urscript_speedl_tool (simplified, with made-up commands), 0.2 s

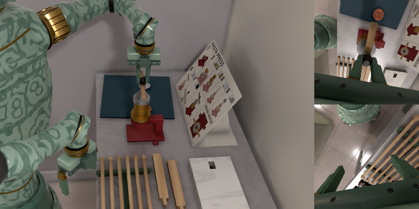R -171 890 724, 0 100 0, 54 0 84, 110. L 2 770 1082, 0 100 0, 100 0 8, 19. Base. Camera 1039, 4 63 77, 100 -7 0

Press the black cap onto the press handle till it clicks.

right: speedl(in_tool([0.000, 0.000, 0.000, 0.00, 0.00, 0.00]), a=5)
right: rq_move(0)
left: speedl(in_tool([-0.002, 0.000, 0.008, 0.00, 0.00, 0.00]), a=5)
left: rq_move(255)
set_base([0.000, 0.000, 0.00])
